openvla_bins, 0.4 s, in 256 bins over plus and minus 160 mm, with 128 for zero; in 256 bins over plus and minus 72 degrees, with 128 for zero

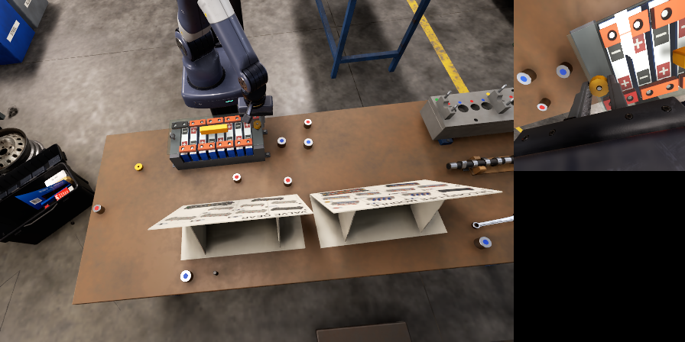R 2 -170 943, 6 44 90, -100 4 5, 27. Base. Camera 1756, -7 -44 -90

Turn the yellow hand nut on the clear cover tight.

128 128 128 134 166 204 0 128 128 128
